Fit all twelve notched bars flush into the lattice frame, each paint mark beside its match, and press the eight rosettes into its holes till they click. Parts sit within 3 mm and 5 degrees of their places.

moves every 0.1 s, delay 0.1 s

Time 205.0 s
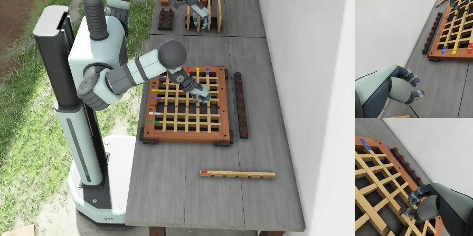C549 R523771510501600507599499511018t512524605i520554605m505555606r491534555e493671460 L525749613500600501411500546018t512476604i520446605m505446605r492466555e453653613

R517497442500468500500e472498429
R517497443500468500500e474511434
R518498442499468500500
R518499442499468500500
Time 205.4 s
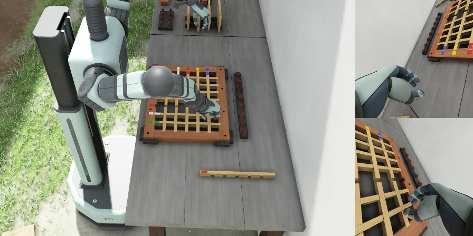C549 R531769485497600506586500551018t512524605i520554605m505555606r491534556e482670429 L525749613500600501411500546018t512476604i520446605m505446605r492466555e453654613

R518499441500469499500
R518499441500469499500
R517499441499469500500
R517499443499469500500
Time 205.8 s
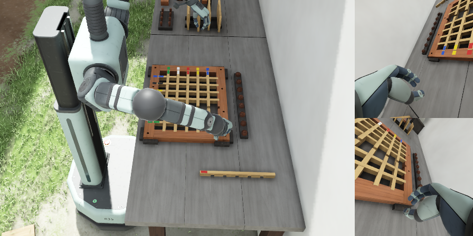C549 R540769457497600502550500587018t512524605i520554605m505555606r491534556e478678417 L525749613500600501411500546018t512476604i520446605m505446605r492466555e453654613

R517499445499470499500
R515502451500474499500
R512506460500480500500
R506511475500487500500
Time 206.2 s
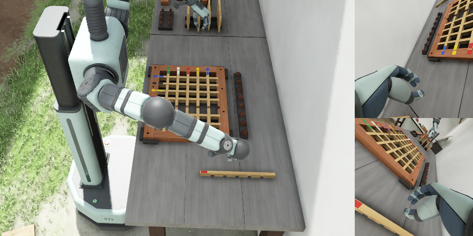C549 R547770435497600500512500599018t512524605i520554605m505555606r491534556e486690418 L525749613500600501411500546018t512476604i520446605m505446605r492466555e453654613

R502513488
R500509497500498499500
hold
hold
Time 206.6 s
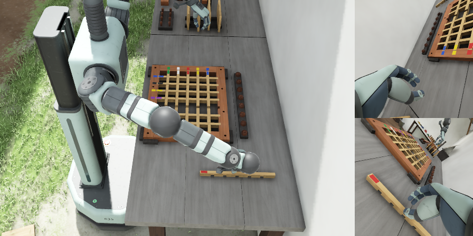C549 R549775430498600500503500600018t512524605i520554605m505555606r491534556e488695419 L525749613500600501411500546018t512476604i520446605m505446605r492466555e453654613

R499499500
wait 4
R498499501
hold
hold
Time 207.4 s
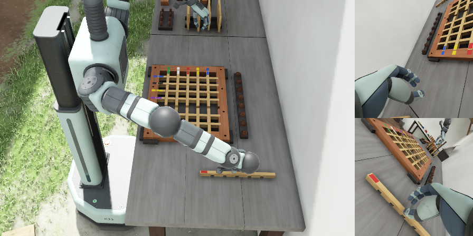C549 R549775430498600499503501600018t512524605i520554605m505555606r491534556e488695419 L525749613500600501411500546018t512476604i520446605m505446605r492466555e453654613

hold
R499506500
R498512499501500499500
R498517499
R498517498501500498500 L499499500
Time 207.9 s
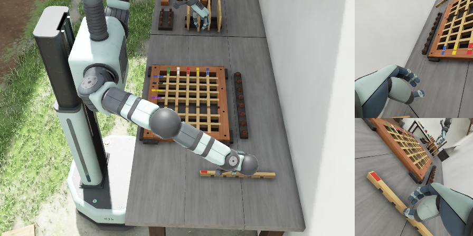C549 R549778430499600500503500600018t512524605i520554605m505555606r491534556e488697418 L525749613500600501411500546018t512476604i520446605m505446605r492466555e453654613

R498514499
R498510500
R499505501
hold
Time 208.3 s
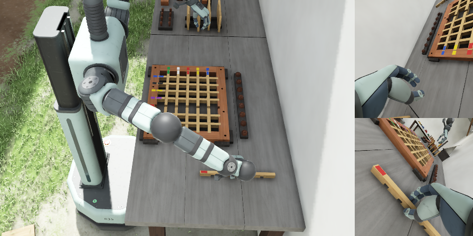C549 R548784429500600501503499600018t512524605i520554605m505555606r491534556e488701418 L525749613500600501411500546018t512476604i520446605m505446605r492466555e453654613

R499499500
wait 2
Rt500504500i500497500m500496500
Rt500505500i500496500m500494500
Rt500505500i500496500
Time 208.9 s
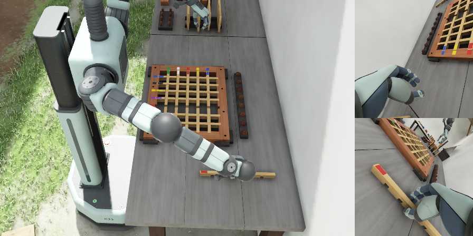C549 R548784430500600501503499600015t512526605i520553605m505553606r491534556e489702418 L525749613500600501411500546018t512476604i520446605m505446605r492466555e453654613

Rt500501499i500499500m500499499
Rt502513495i499495498m499494496r500500499
Rt503525489i498489496m499488494r500500497
R499494500t504531484i497485494m499484492
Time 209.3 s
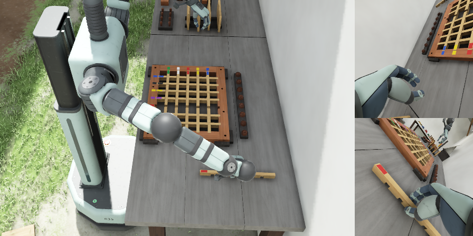C549 R548784429500600501503499600007t513530603i520550605m505550605r491534555e489702418 L525749613500600501411500546018t512476604i520446605m505446605r492466555e453654613

R499485500t504531484i497485493m499484492
R498473501i497484493r500500498
R497462502t504529485i498485494r500500498
R491462513500500501500t503527487i499488495m496486493r500500498
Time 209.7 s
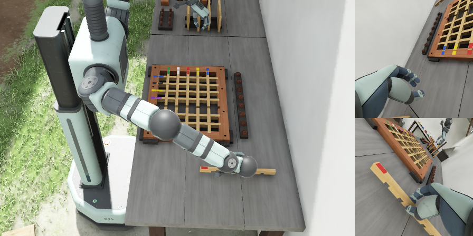C549 R548774430500600501503499600006t513531604i519549604m508549605r491534552e487694418 L525749613500600501411500546018t512476604i520446605m505446605r492466555e453654613

R481470532t503524489i499490496m496488494r500500498
R473483548500499502500t502521491i498492497m497489495r500500498
R469492554500499503500t502518492i498493497m499490495r500501498e490469508
R468498555t502517494m499491496r500501498e493477508
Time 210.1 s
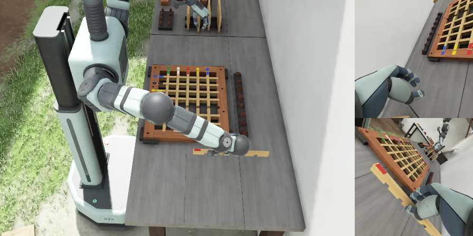C549 R540766444498600501502499600007t512530604i520549605m506550605r492534550e483681419 L525749613500600501411500546018t512476604i520446605m505446605r492466555e453654613

R469500556500500502500t502516494i499493498e496481510
R469500556500500503500r500501499e499485513
R468500555t502518493r500501499e501488514
R468500556500499502500e504490516
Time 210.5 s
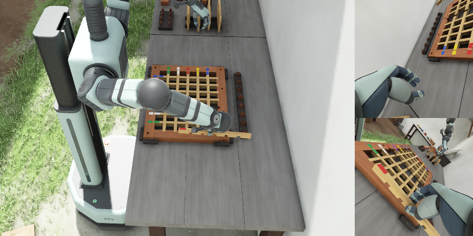C549 R527766468494600501503499600007t512530604i520550605m505550605r491535548e480672423 L525749613500600501411500546018t512476604i520446605m505446605r492466555e453654613

R469499556500499502500e507492518
R469500555500500503500
R469500554t502516494i499492497r500501499
R471500550500500502500
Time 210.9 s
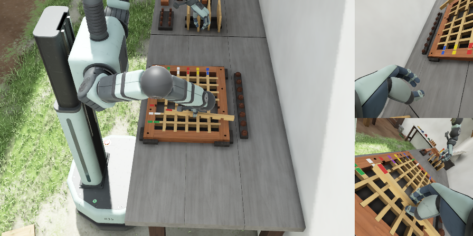C549 R514766491491600501503499600007t512531604i520550605m505550605r491536547e482668431 L525749613500600501411500546018t512476604i520446605m505446605r492466555e453654613

R475499544500500502500
R480499534
R486499524501500501500
R491500514
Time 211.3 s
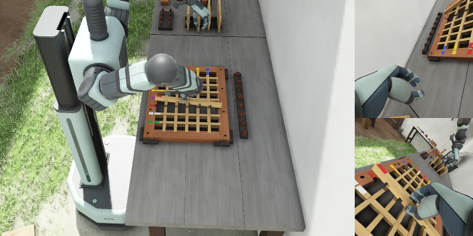C549 R503765510488599501503500600007t513530604i520550605m505550605r491536546e486666443 L525749613500600501411500546018t512476604i520446605m505446605r492466555e453654613

R496500506
hold
R499499499
hold
hold
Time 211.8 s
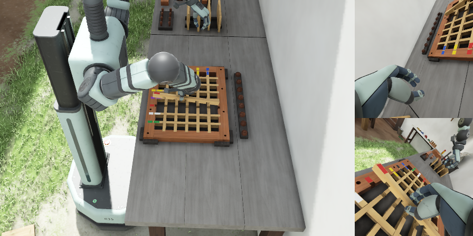C549 R503765512488599501503499600007t513530604i520550605m505550605r491536546e487666444 L525749613500600501411500546018t512476604i520446605m505446605r492466555e453654613

Rt501516493i499493497
hold
R500500498
Rt501519492i498491497m500490495
Rt502523490i498490496m499488494
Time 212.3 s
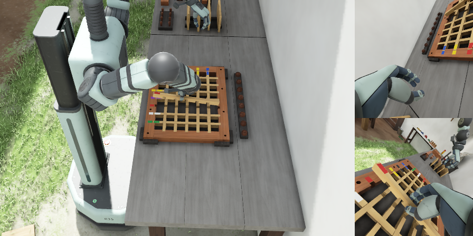C549 R503766511488599501503499600007t512530604i520550605m505550605r491536546e487666444 L525749613500600501411500546018t512476604i520446605m505446605r492466555e453654613

R499499499t502524489i498489496m499487494
Ri498488495
R499499499501500500500i499489496
R502500500506498501500t502523490m500488494
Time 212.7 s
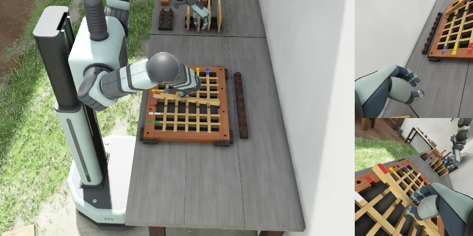C549 R503765511488599501503499600006t512530604i519549605m504549605r491536546e487666443 L525749613500600501411500546018t512476604i520446605m505446605r492466555e453654613

R504501500511497502500t502522491i499490496
R503504499509497501500t502521491m500489494
R501506498504498500500t502519492i498492497m500489495
R499509500t502518493m500490495
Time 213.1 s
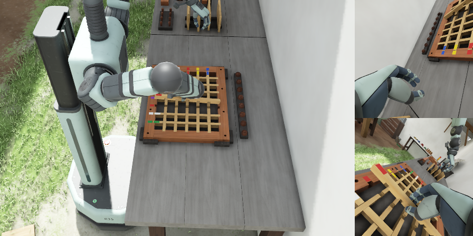C549 R504767511486598512499488599007t512530604i520549605m505549605r491536546e489672439 L525749613500600501411500546018t512476604i520446605m505446605r492466555e453654613

R499511500500499500500i499493497
R499509500500500500500t502517494m499491496
R499504499500502500500t501516494i499493498
R499501499500503500500i499494498
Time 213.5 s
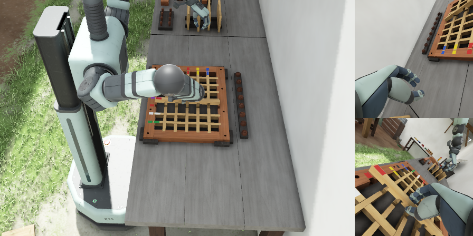C549 R504771512486598512499488599007t512530604i520549604m506549605r491536546e491674440 L525749613500600501411500546018t512476604i520446605m505446605r492466555e453654613

R499501498500504500500
R498501499500504500500t502516494
R498500499500504500500
R499500499500504499500
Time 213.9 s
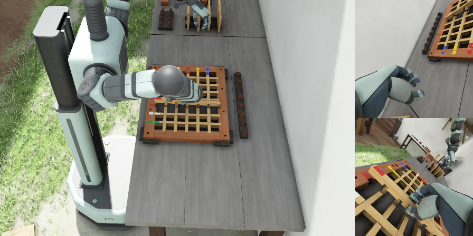C549 R504771512486598512504488599007t512530604i520549605m505550605r491536546e491675439 L525749613500600501411500546018t512476604i520446605m505446605r492466555e453654613

R499500499500505499500
R499500499500505500500
R499500499500504500500
R499500499500503500500
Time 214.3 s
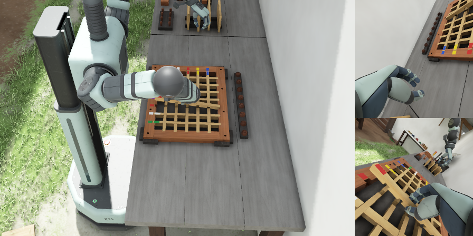C549 R504771512487598513511488599007t512530604i520549605m505550605r491536546e490675438 L525749613500600501411500546018t512476604i520446605m505446605r492466555e453654613

R499500499500503500500
hold
hold
hold
R500502501498498498500
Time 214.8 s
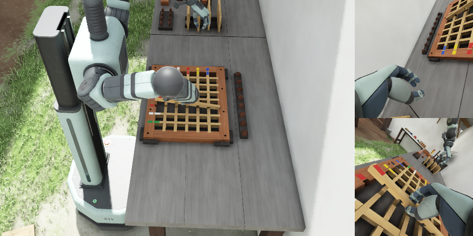C549 R504772512487598514514488598007t511530604i520549605m505550606r491536546e490675438 L525749613500600501411500546018t512476604i520446605m505446605r492466555e453654613

R500505502496495496500
R499508502496494493500
R498510501498495491500
R497509500499498491500
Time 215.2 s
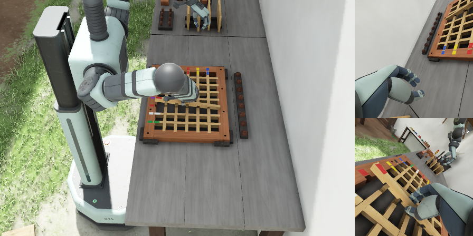C549 R504774512492599509508492599007t512530604i520549605m505550605r491536546e491674442 L525749613500600501411500546018t512476604i520446605m505446605r492466555e453654613

R498507499500500492500
R499505499500500495500
R499504500500500497500
R499502499500499498500
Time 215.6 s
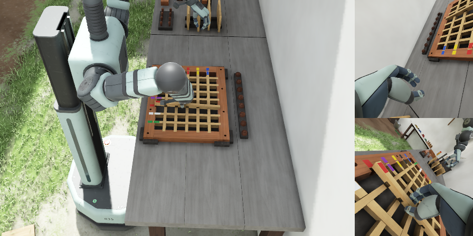C549 R504777512503600508506492600007t512530604i520550605m505549605r491536546e492675443 L525749613500600501411500546018t512476604i520446605m505446605r492466555e453654613

R499501498500499498500
R499501497500498499500
R499501497
R500501497500499499500
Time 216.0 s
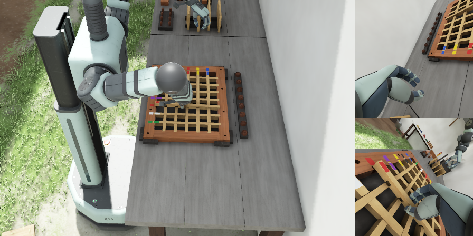C549 R504778512505600508504492600007t513530604i520550605m505549605r491536546e492675443 L525749613500600501411500546018t512476604i520446605m505446605r492466555e453654613

R500501497500499499500
R499501496500498499500
R499501496t501516494i498492497m499490495e500504495
R499502498500501501500
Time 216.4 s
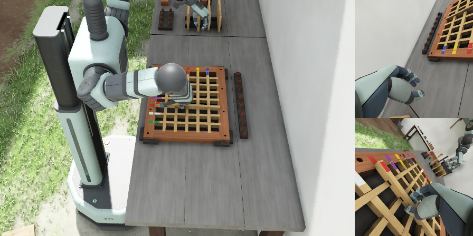C549 R504778512506599508501491600007t513531604i520551605m505550606r491536546e492676442 L525749613500600501411500546018t512476604i520446605m505446605r492466555e453654613

R499502500500503501500
hold
R499500500t501517493i499490496m499489494
hold
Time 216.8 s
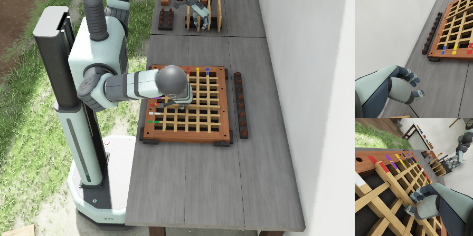C549 R504779512505600508504492600007t513531604i520550605m505550606r491536546e493677442 L525749613500600501411500546018t512476604i520446605m505446605r492466555e453654613

Rt501518493
Rt501519492m500489494
Rt502521491m500488494
hold
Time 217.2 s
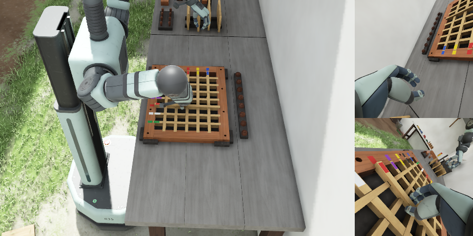C549 R504779512505600508504492600007t512530604i520550604m504549605r491536546e493677442 L525749613500600501411500546018t512476604i520446605m505446605r492466555e453654613

R499502500500500501500
R499504500
R499504499
R499504499
R499504499
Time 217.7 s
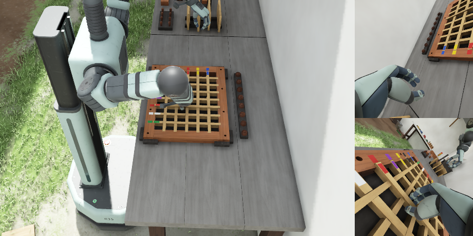C549 R504780512504600508504492600007t512530604i520550604m504549605r491536546e493678442 L525749613500600501411500546018t512476604i520446605m505446605r492466555e453654613

R499504500t501520492
hold
R499502499
hold
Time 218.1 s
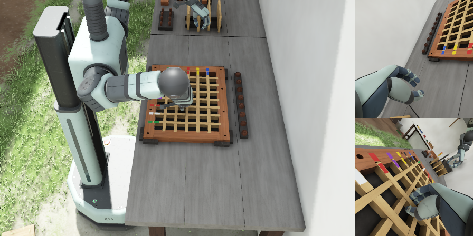C549 R504782512504600508504492600007t512530604i520549604m504549605r491536546e494679442 L525749613500600501411500546018t512476604i520446605m505446605r492466555e453654613

hold
Rt501515494i498493497m501492496 L506499491500501500500t500502500i500498500m500498500e511499494
Rt500505499i499498500m500497499 L514499481500503500500t500506500i500494500m500494500e521498487
Rt500499500i500501500m499500500 L523499471500504500500t500507500i500493500m500493500e527500484
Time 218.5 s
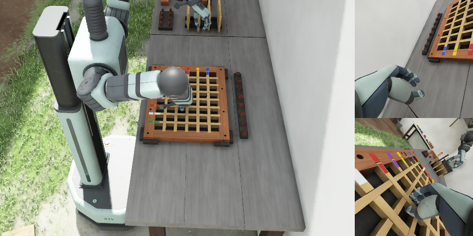C549 R504782512504600508504492600007t512530604i520549604m504549605r491536546e494679442 L527749611500600501412500547019t512476604i520445605m505445605r492466555e454654612

Rm499501500 L529499464500505500500
Ri501501500 L534499458500506500500
Rt500499500i500501500m500501500 L536499455500507500500
Rt500497500i500503500m500503500 L538499453500507500500
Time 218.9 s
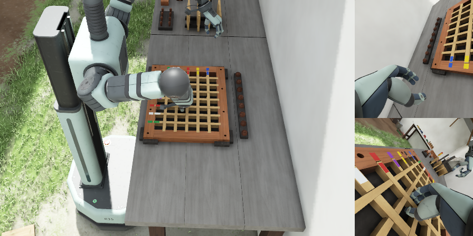C549 R504782512504600508504492600011t511528604i521551605m503551605r491536546e494679442 L542749594500600501417499555032t512483604i520439605m505438605r492466555e470655603

R499498499t501492500i500508500m500508500r500499503 L538500452500507500500
R499491499t501489500i500511501m501511500r500498505 L537505453500507499500
R500484500500501500500i500508501m502508500r500498506 L536512455500507499500
R508479501500504500500t500495500r500498505 L531524460499506499500
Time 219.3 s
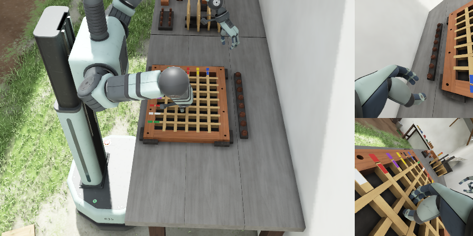C549 R504780512504600508504492600027t512520604i520560605m504560605r491535550e494678442 L557751577500600501422499562032t512483604i520438605m505438605r492466555e480659596

R520480501499508501500r500499504 L525535468499505500500
R536487501499514501500r500500503 L516540480500503500500
R549494502499519501500 L508539490500502499500
R555498503499522501500 L502530496
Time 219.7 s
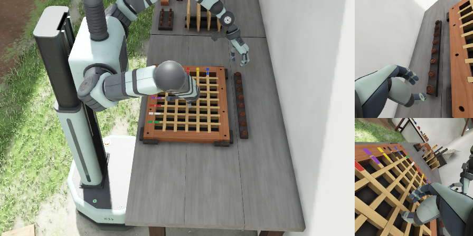C549 R515774512504600507519493598032t512517604i520562606m505562605r491534555e491673443 L566766565499600501426499567032t512483604i520438605m505438605r492466555e494672589

R557498503499523501500 L500521499
R557499502499523501500 L499510501
R557499502499523501500 L498503500
R556499502499522501500e512518519
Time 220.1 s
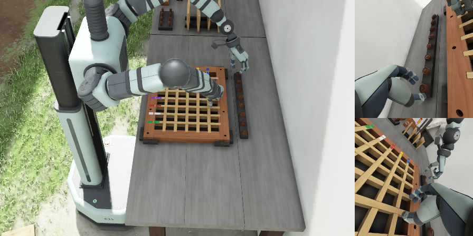C549 R539773514503600504549495587033t512517604i520562606m505562605r491534555e494676449 L567774565500600500426500567032t512483604i520438605m505438605r492466555e498678588

R554498502499521501500
R547498502500519501500 L499499500
R538499502500516500500
R528499501500512500500
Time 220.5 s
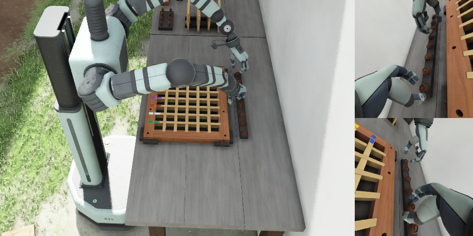C549 R561773515501600502572498569033t512517604i520562606m505562605r491534555e499683457 L567774565500600500426500567032t512483604i520438605m505438605r492466555e498678588

R519499500500508500500
R509499499500504500500
hold
hold
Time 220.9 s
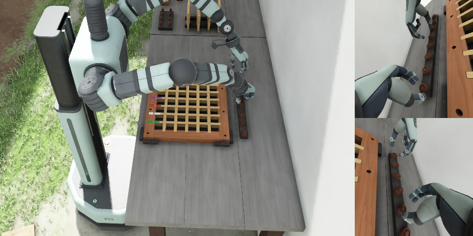C549 R568773515501600502579498562033t512517604i520562606m505562605r491534555e500687463 L567774565500600500426500567032t512483604i520438605m505438605r492466555e498678589

R499499499500500499500
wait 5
L498499499
hold
L499498499
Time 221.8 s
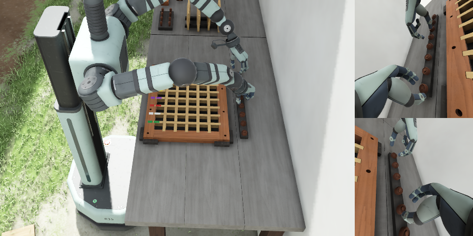C549 R568773515501600502579498562033t512517604i520562606m505562605r491534555e500687463 L567774565500600500426500567032t512483604i520438605m505438605r492466555e498678589

hold
hold
R498504498 L502504499
R498510497500500501500 L504509499
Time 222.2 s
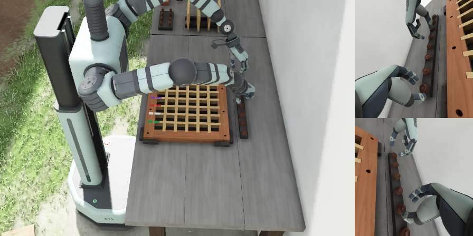C549 R568774515502600502579498562033t512517604i520562606m505562605r491534555e500687462 L567774565500600500426500567032t512483604i520438605m505438605r492466555e498679588

R498514497 L504512499500500501500
R499514498 L503512499
R499512498 L501510499
R499508499 L499507499
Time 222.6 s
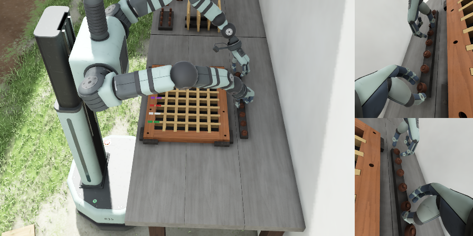C549 R568779514500600501579499562033t512517604i520562606m505562605r491534555e501690463 L569779565499600500426499567032t512483604i520438605m505438605r492466555e500683588

R498504499 L499503499
hold
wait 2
Rt501503500i500495500m500496500 Lt500496500i500503500m500503500
Rt501505500i500494500m500495500 Lt500494500i500504500m500504500
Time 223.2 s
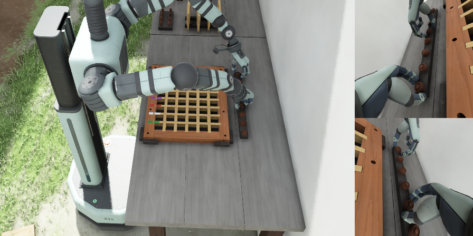C549 R568781514500600501579499562032t512517604i520562606m505562605r491534555e502692463 L569780565499600500426499567032t512483604i520439605m505438605r492466555e501685588

Ri500494500m500495500 Li500504500m500504500
Rt500504500i500495500m500495500 Lt500495500i500504500m500504500
Rt500504500 Li500504500m500504500
Rt500502500m500499500 Lt501497499i500501500m500501500
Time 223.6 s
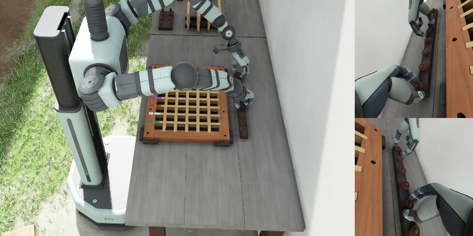C549 R568781514501600501579499562021t513522604i520555606m505555605r491534555e502692463 L569780565499600500426499567022t512477605i520443605m505443605r492466555e501684588

Rt501512497i499493498m500495498r500500499 Lt502484495i499507498m500506498r500500498
Rt502523491i498487495m499489495r500500497 Lt503472488i498513496m500511495
R499496500t503526489i497485494m499488494 L499496499t504470486i498515495m500513494r500500497
R499490499t503521492i498487496m500490496 L499490499t504470486i497517494m499513494
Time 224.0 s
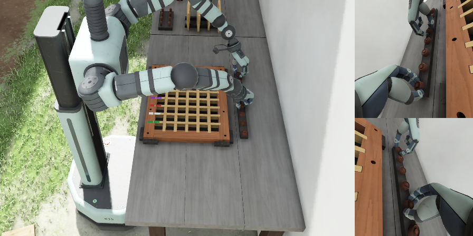C549 R568781514500600501579499562016t512525604i521554605m505553605r491534553e502692463 L569780565499600500426499567016t512474604i520444605m505446604r492466554e501684588

R496483498i498486496r500500498 L496483500t504472487r500500498
R490479494t503519494i498487496r500500498 L491479501t503476490i498515495m500511495r500500498
R479482489t502517495i497489497m500492497r500500498 L481482505t502484495i499510497m501506498r500500498
R468490484t502513496i497491497m499494498r500500498 L469489510t502487496i499509498m501504499r500500498
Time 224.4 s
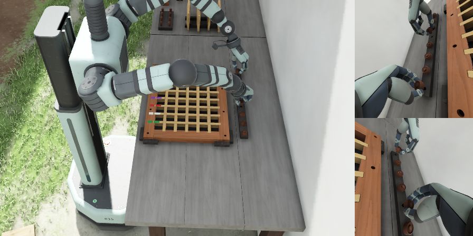C549 R566774513501600502579499562016t512525604i521553606m506553605r492534551e500687461 L567774565499600500426499567015t512473603i520444605m504447604r492466551e498680588

R463497481t502509498i498493498m499496499r500500498e491485474 L464496512t501489497i498507498m500503499r500500498
R465499482500499500500t502507498i499495498m500497499r500501498 L466499511t501491497i498506498m500502499r500499498
R473500486t501505499m500498500 L473500508t501492498i498507498r500499498
R481501490t501505499i499496499m500499500r500501499 L481501506
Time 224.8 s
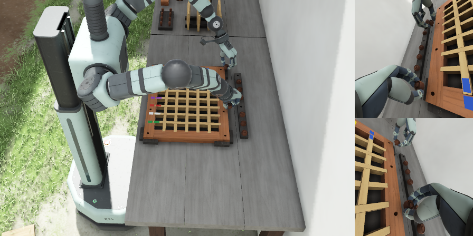C549 R552773506501600502579498562018t513523604i520554606m505553605r491535549e496679451 L553772570499600500426500567017t512474604i520443605m505446604r492465549e492671592

R488502494t501508498i499494499m500498499 L488501504t501489497i499509498m500504499r500499499
R494501497t501512497i499493498m500496498 Lt502486496r500499499
Rr500501499
Lt502487496
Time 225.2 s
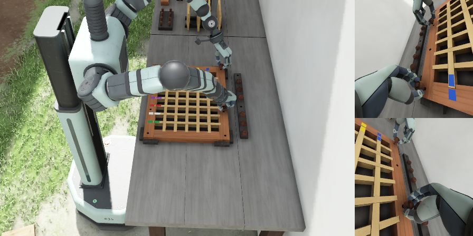C549 R548773504500600502579499562018t513523604i520553606m505553605r491535548e494677448 L549773571499600500426499567016t512474604i521444605m504447604r492464547e490669594

Rt501511497m500496499 Lt501489497
Ri499493498 Lt501491498m501503499
Rt502512497 Li498508498
Lt501492498i498507498m501502499
